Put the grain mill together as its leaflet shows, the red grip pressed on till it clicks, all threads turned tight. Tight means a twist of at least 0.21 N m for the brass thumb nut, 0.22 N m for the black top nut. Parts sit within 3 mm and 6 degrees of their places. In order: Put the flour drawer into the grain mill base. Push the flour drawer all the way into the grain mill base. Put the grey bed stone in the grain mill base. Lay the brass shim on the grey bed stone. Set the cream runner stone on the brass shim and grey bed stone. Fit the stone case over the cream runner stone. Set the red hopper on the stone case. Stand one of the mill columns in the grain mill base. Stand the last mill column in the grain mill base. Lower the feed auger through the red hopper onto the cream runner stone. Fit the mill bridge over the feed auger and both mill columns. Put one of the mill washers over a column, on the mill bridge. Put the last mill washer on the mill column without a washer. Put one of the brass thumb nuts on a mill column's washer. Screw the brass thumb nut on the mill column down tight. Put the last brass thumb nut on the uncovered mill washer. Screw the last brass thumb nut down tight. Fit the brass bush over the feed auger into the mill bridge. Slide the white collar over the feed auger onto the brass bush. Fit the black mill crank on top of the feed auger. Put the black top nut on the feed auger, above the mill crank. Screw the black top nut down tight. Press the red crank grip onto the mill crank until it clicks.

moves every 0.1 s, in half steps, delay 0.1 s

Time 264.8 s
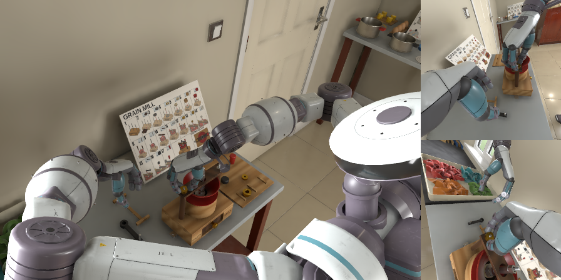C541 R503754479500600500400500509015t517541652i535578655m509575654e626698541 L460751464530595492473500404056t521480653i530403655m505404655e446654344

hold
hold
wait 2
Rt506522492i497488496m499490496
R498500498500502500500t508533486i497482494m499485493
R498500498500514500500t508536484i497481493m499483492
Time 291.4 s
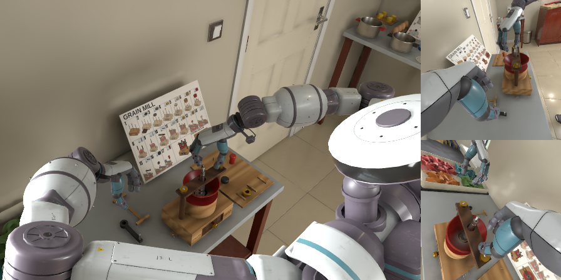C541 R522751510496600498400496505038t536528653i534586654m509587654e662692540 L459751463530595492473501404056t521480653i530403655m505404655e446655343

R547516510t461475498
R538516502t458469497e528490495
R528514509t458464497e518490497
R519514521t460468494
Rt506505501
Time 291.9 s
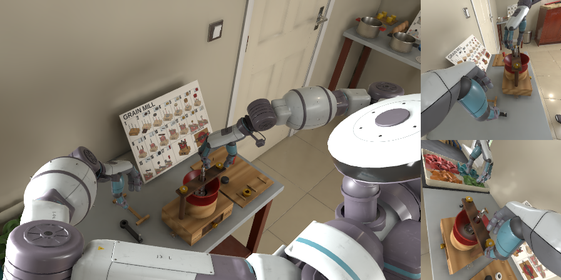C541 R530752510496600500400496504052t502514652i534586654m509587654e670691539 L460751464530595492472500404056t521480653i530403655m505404655e445655344

Rt524519504
Rt526521504
hold
R500500498t506506500
R498500496t504504500
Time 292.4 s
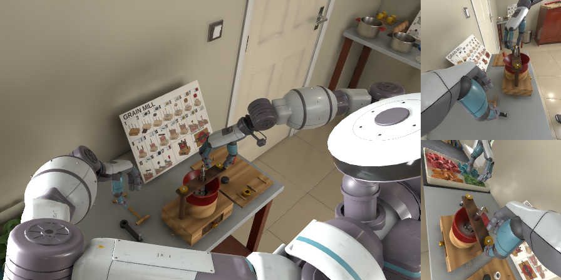C541 R530753510496600500400496502040t518526653i534586654m509587654e670691539 L459751464530595492473500404056t521480653i530403655m505404655e446655343

Rt504505500
hold
Rt504505499
Rt504506499
Rt503507499
